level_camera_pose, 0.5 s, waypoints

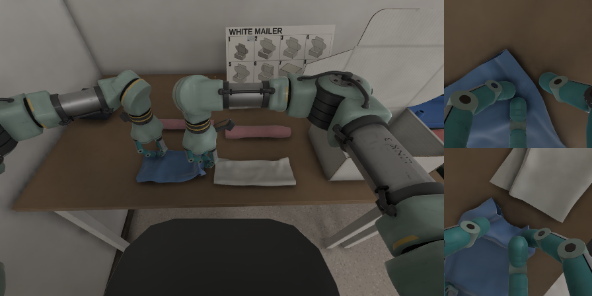R -56 480 345, 1 100 0, -7 0 -100, 27, tips 0 -41 147, 11 6 147, 9 -5 129. L -220 512 409, 0 100 0, 0 0 100, 22, tips 0 34 147, 10 -6 147, -10 -6 146. Base. Head 0 50. Camera 533, 0 77 64, 100 0 0
R486620336501600500493500400027t500500500i500500500m500500500 L445628352500600500500500600022t500500500i500500500m500500500 B500500500 E500500

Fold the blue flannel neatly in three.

R486622336500600500492500400026i499499499 L445630352500600500500500600022i500501500
